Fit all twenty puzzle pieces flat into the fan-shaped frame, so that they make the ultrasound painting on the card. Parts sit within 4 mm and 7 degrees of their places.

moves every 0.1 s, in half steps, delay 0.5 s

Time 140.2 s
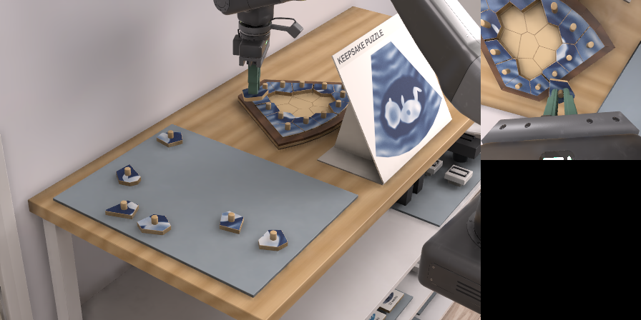C532 R512699644500600500482500402011e552591575

hold
hold
hold
hold
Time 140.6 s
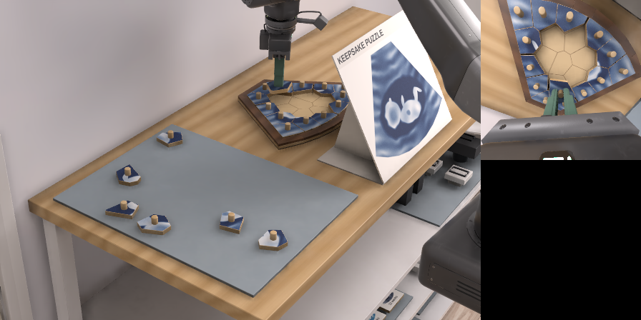C532 R524702656500600500492500400011e559595584

hold
hold
R499498496
hold
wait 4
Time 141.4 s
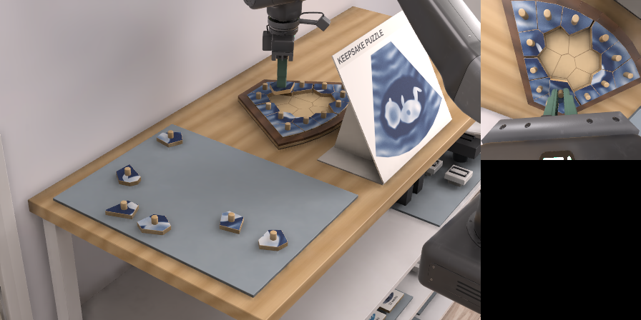C532 R525702657500600500493500400011e559596585

hold
R500506497
R500514497
R500520497
R500518497
R500516497
R501512499
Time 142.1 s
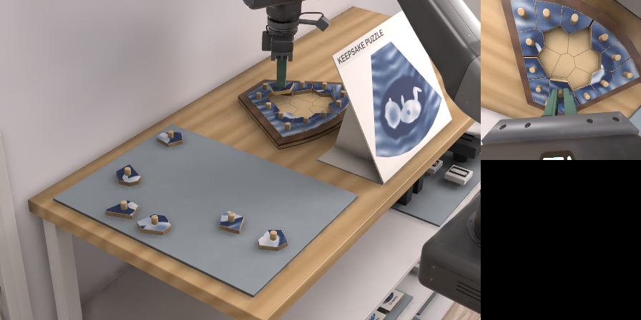C532 R525702657500600500493500400011e559596585

R499508501
R494504503
R494504503
R499504501
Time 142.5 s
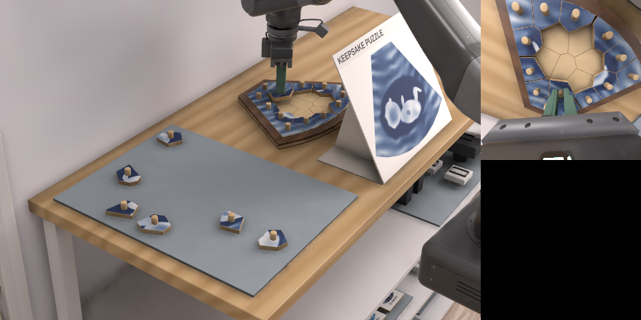C532 R525707657500600500493500400011e558598586

hold
hold
hold
R500498497501500501513
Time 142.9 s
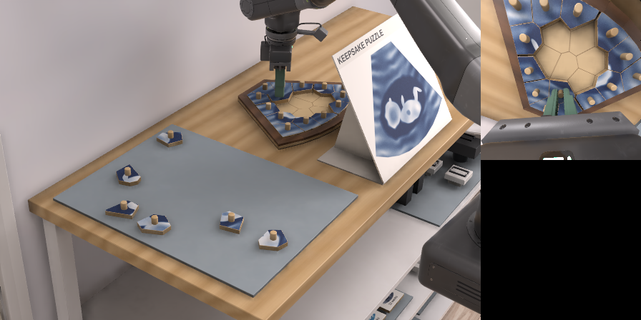C532 R524709658500600500493500400011e558600587

hold
hold
hold
hold
hold
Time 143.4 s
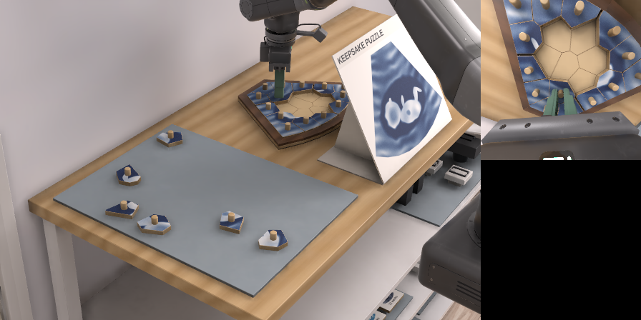C532 R524709658500600500493500400011e558601587

hold
hold
R501486499
R500476497
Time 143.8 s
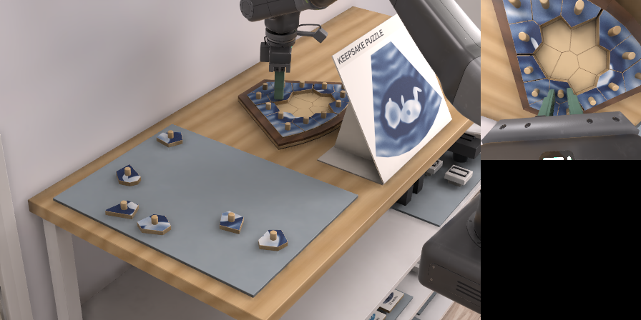C532 R524709658500600500493500400024e558600587

R496470487
R490470473500500500513
R483472449500498500500
R475480425
R467486400500498500500
R462490384500496500500
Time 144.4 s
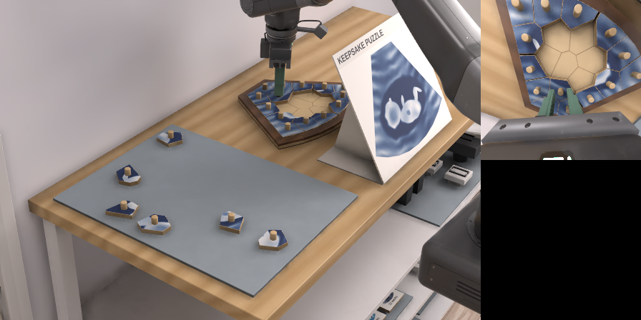C532 R524706657500600500493500400024e558599586

R464494377
R465498376499496499500
R469498374499496499500
R475498374500496500500
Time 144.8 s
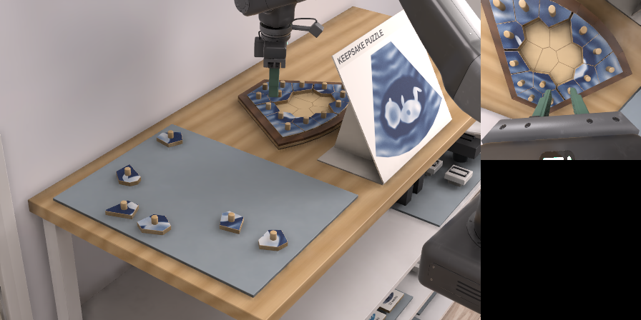C532 R520702645500600501494501400037e557591580

R481498374499496501500
R486498374499496501500
R493498373
R498498371500496500500
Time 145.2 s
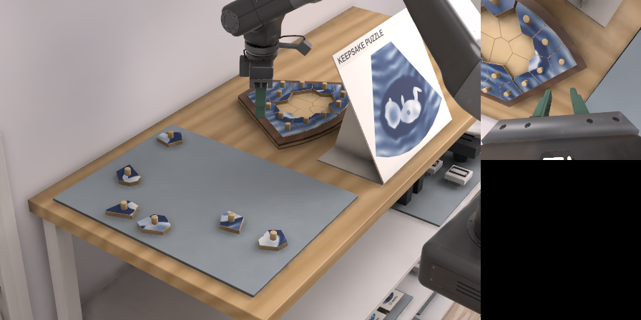C532 R512701619500600501497501400037e553581565

R503498371
R509500374497496500500
R515498374497496500500
R519498375500496500500
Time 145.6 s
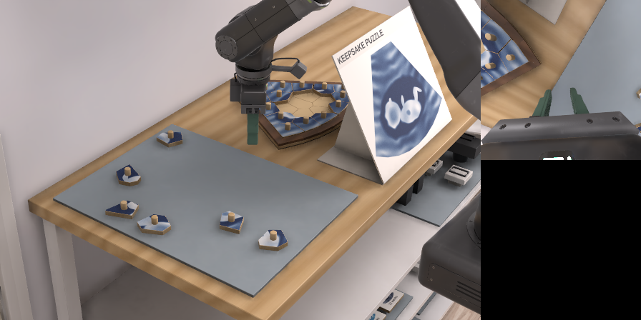C532 R508701589500600501499501400037e551571546

R523502374500496500500
R526504377
R525508392497498500500
R523512411497496500500
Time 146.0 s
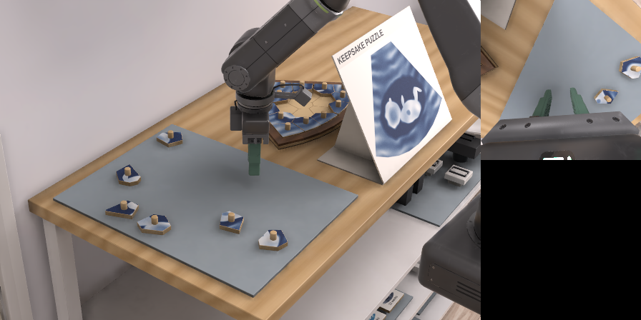C532 R509701565500600500502500400037e551567534

R516516438
R511514460
R504508482
R503502494
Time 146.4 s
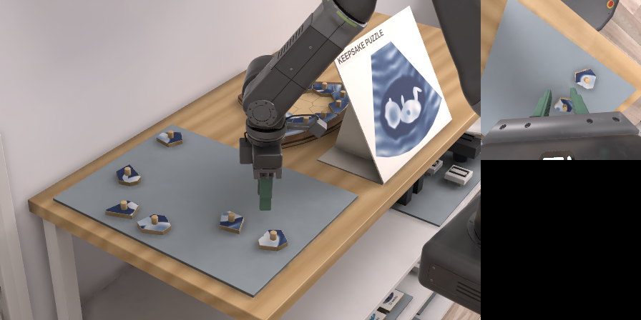C532 R513701538500600501504501400037e553562519

hold
hold
hold
hold
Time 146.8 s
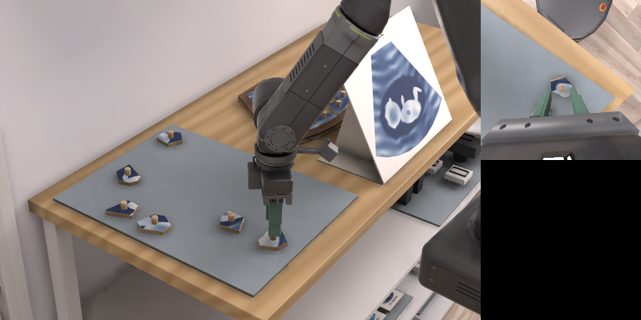C532 R516705526500600500506500400037e553562510

R503500503
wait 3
R501508501
R501518501
R501522501
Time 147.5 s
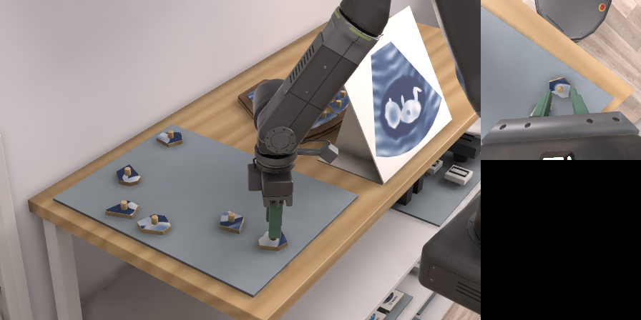C532 R516705526500600500506500400037e552563510

R503518500500500500464
R503512500
hold
hold
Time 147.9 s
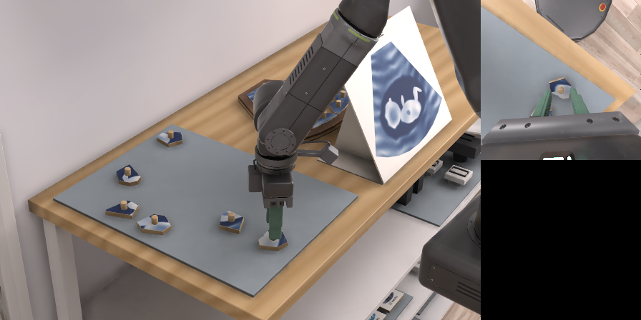C532 R516706526500600500506500400037e552563510

hold
hold
hold
hold
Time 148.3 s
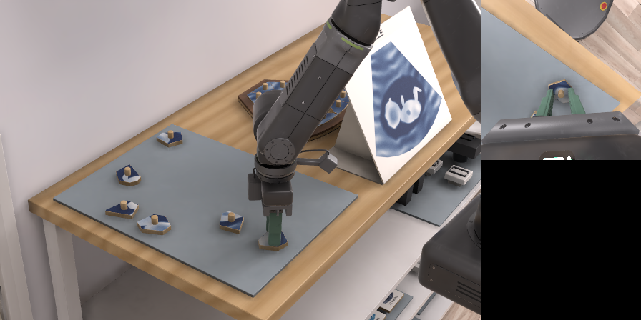C532 R516710526500600500506500400018e548566510

R501486501
R501474501
R499464510
R496460524
R488464550
R481472574
R475480596
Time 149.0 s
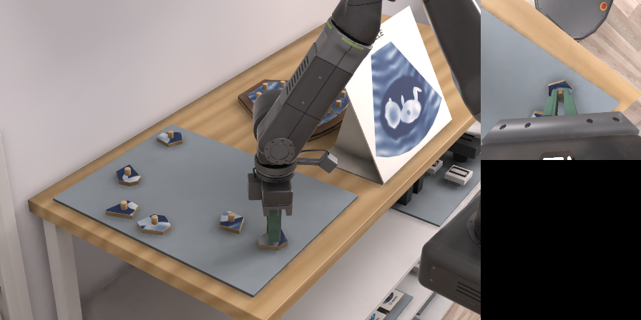C532 R516709526500600500506500400011e549565510

R473488613501502501500
R474496620
R480498620
R484498622
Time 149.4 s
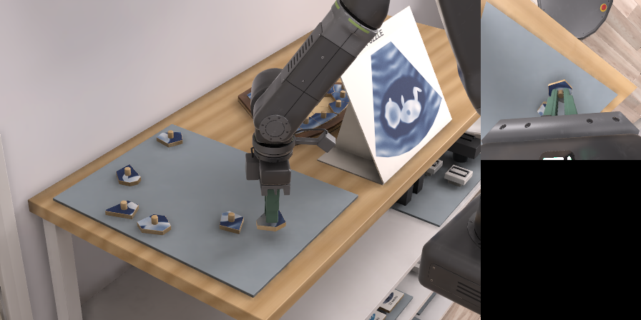C532 R515701531500600500506500400011e554561514

R491500623501502499500
R500500623
R509498622
R519498620501502501500
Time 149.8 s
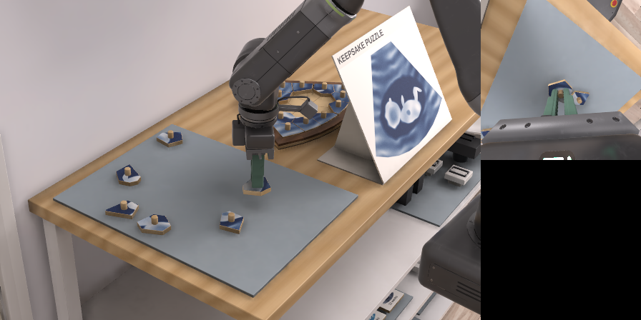C532 R509699554500600499505499400011e553564527

R529498619
R539498614
R548498611
R557500607
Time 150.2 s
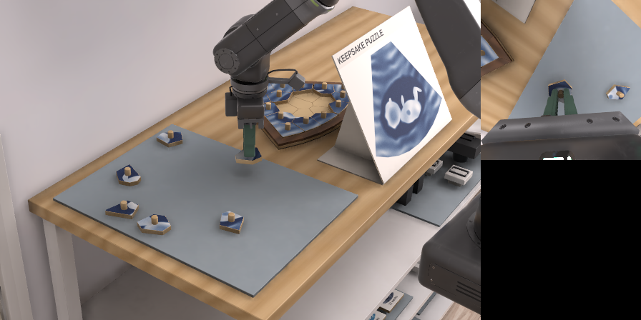C532 R506699581501600499504499400011e551569541

R566500604
R573498600503502500500
R577498596
R581502591500502500500
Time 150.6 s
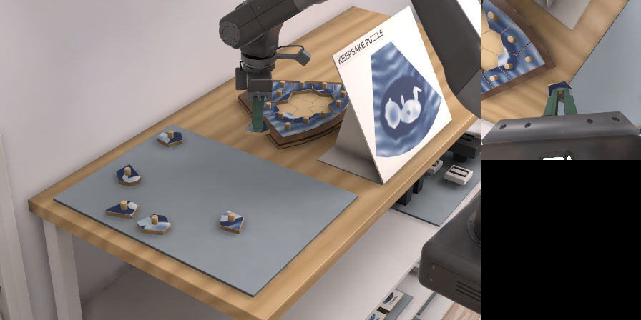C532 R512699606500600499503499400011e554574556

R581504586
R574508576
R563510562
R544514543
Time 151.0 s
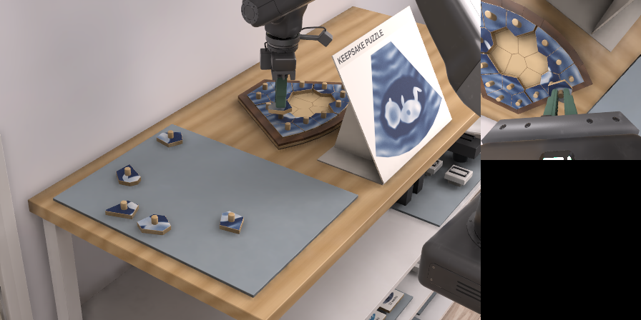C532 R525699629500600500503500400011e560578569

R528514525
R514508511501502499500
hold
hold
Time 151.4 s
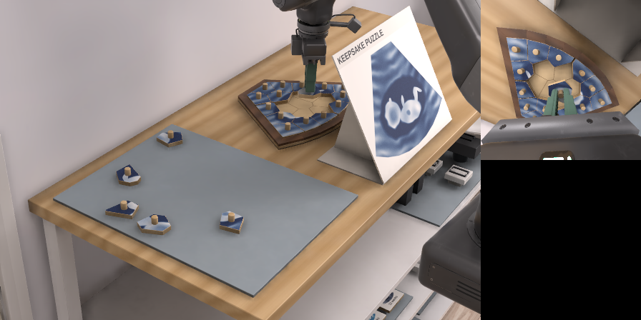C532 R544700650500600499502499400011e570584583

hold
hold
hold
R499496496
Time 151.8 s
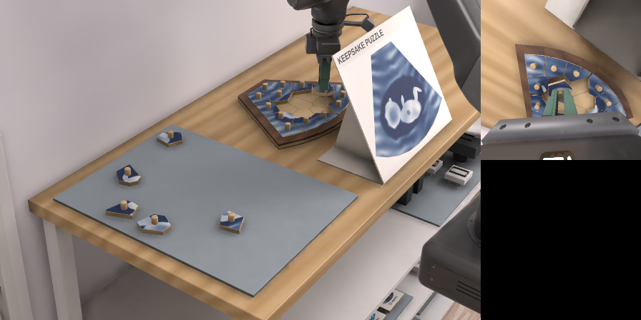C532 R549703655500600500502500400011e571587586

hold
R500498494
hold
R500498497
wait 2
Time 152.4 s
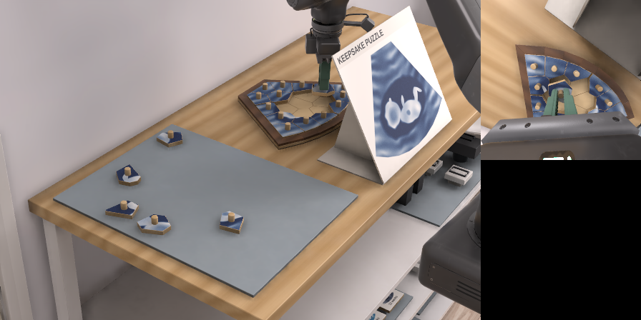C532 R549703655500600500501500400011e571586585

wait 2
R501506499
R500514500
R499518499
R499518499
R500516497501498501500
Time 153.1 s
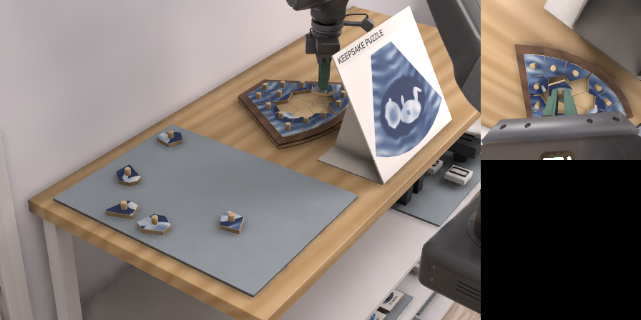C532 R549703655500600500501500400011e571586585

R501512499
R507508499500500500500
R511506500
R508504500
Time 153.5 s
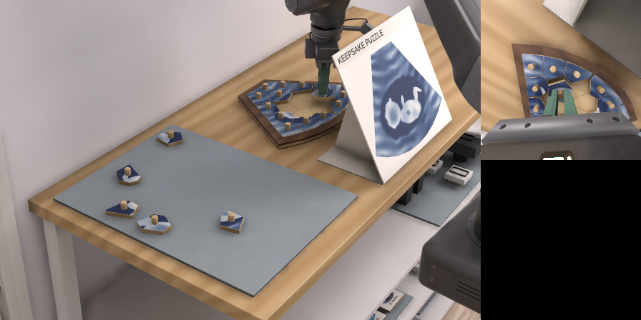C532 R549706655500600500501500400011e570588587

R503502500
hold
hold
R501498499500500500513
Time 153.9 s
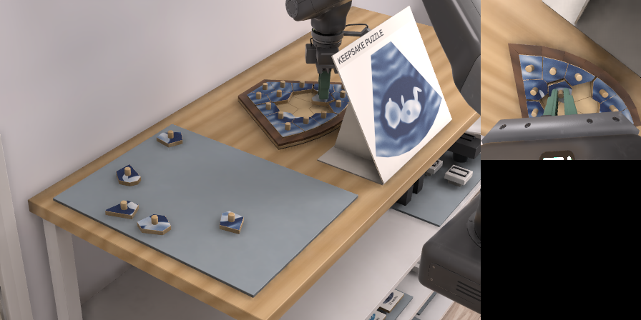C532 R550709655500600500502500400011e570589587

hold
hold
hold
hold
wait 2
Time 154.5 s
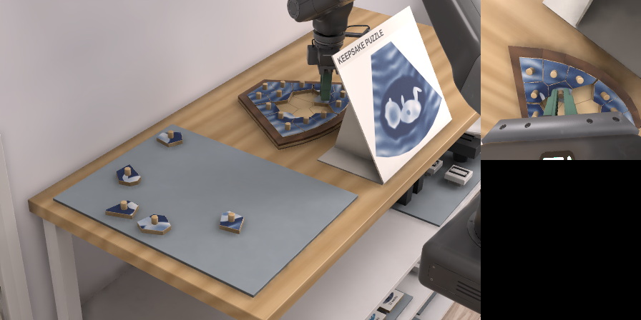C532 R550709655500600500502500400011e571590588

hold
R500488497
R499476496
R490468490
R480470480500500500513
R460474464500502500500
R443478447
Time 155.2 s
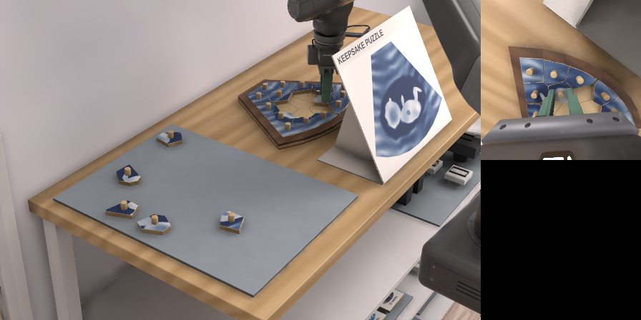C532 R550709655500600500502500400024e571590588

R424486428500502500500
R413490417500504500500
R412496410
R414498407500502500500
